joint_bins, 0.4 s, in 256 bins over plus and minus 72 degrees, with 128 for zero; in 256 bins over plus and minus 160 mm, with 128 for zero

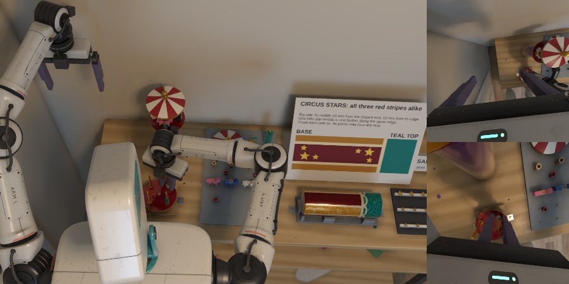R joints 88 18 -97 96 -93 83 -76, 427 -27 65, 0 0 -100, -42 -91 0, 22. L joints 133 14 -132 44 -42 103 -160, 560 215 398, 0 0 -100, 0 -100 0, 128. Torso joints 333. Base. Camera -253 -147 1483, 51 -1 -86, 2 -100 3

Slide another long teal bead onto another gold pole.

136 129 135 129 137 136 128 53 128 128 128 128 128 128 128 255 128 128 128 128
